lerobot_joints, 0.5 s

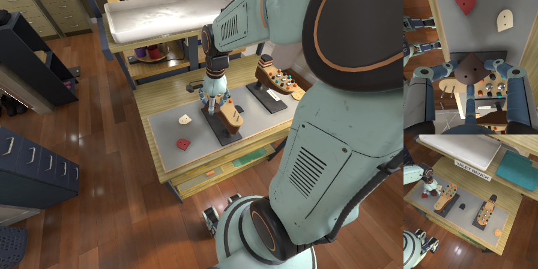R joints 5 5 110 1 56 28, 405 -33 220, 1 0 -100, 84 -55 1, 58, tips 0 -36 147, 32 19 146, -33 19 146. Torso joints 266. Base. Camera 37 181 661, 49 -22 -84, -41 -91 0
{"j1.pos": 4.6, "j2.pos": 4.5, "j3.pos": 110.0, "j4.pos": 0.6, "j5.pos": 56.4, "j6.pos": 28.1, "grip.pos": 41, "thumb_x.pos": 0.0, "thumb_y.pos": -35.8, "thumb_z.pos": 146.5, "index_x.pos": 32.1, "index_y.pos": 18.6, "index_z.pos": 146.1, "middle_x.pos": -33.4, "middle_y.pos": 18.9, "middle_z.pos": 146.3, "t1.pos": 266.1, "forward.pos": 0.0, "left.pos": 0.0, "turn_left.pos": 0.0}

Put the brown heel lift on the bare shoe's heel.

{"j1.pos": 17.5, "j2.pos": -3.3, "j3.pos": 116.7, "j4.pos": 2.6, "j5.pos": 58.5, "j6.pos": 52.0, "grip.pos": 31, "thumb_x.pos": 0.0, "thumb_y.pos": -30.3, "thumb_z.pos": 145.4, "index_x.pos": 24.4, "index_y.pos": 14.4, "index_z.pos": 144.2, "middle_x.pos": -25.8, "middle_y.pos": 14.6, "middle_z.pos": 144.7, "t1.pos": 266.1, "forward.pos": 0.2, "left.pos": 0.0, "turn_left.pos": 0.0}
